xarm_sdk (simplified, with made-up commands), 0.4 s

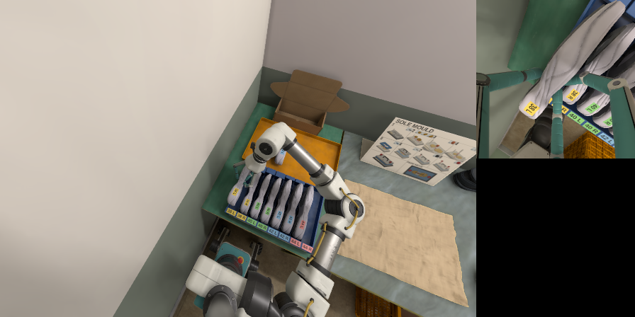R 453 101 176, -24 21 -95, -1 -98 -21, 22, tips 0 -28 199, 9 9 197, -9 8 197. Base. Camera 228 22 903, 40 18 -90, 41 -91 0
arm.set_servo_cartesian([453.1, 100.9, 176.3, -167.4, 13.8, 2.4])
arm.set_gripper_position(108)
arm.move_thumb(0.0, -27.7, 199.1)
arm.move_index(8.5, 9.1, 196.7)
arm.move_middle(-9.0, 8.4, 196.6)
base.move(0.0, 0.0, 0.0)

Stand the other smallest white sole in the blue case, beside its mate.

arm.set_servo_cartesian([453.3, 98.4, 160.5, -168.1, 12.7, 5.8])
arm.set_gripper_position(35)
arm.move_thumb(0.0, -3.8, 192.1)
arm.move_index(9.4, -8.4, 193.6)
arm.move_middle(-9.9, -7.6, 193.6)
base.move(0.0, -0.1, 0.0)
